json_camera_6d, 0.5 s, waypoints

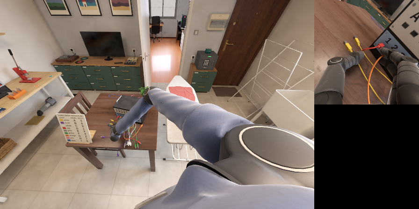R -430 192 1159, -30 -30 91, 75 -67 2, 42, tips 0 -18 176, 15 46 178, -15 47 178. Base. Camera 1731, 0 -72 -69
{"arm": {"position": [-0.430, 0.192, 1.159], "rotation": [-0.596, -0.683, -0.423, 0.746, -0.666, 0.025], "gripper": 0.042, "thumb": [0.000, -0.018, 0.176], "index": [0.015, 0.046, 0.178], "middle": [-0.015, 0.047, 0.178]}, "base": [0.000, 0.000, 0.000]}

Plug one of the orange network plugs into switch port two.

{"arm": {"position": [-0.428, 0.184, 1.165], "rotation": [-0.599, -0.683, -0.418, 0.741, -0.670, 0.034], "gripper": 0.045, "thumb": [0.000, -0.018, 0.177], "index": [0.015, 0.053, 0.179], "middle": [-0.015, 0.047, 0.178]}, "base": [-0.001, 0.000, 0.000]}
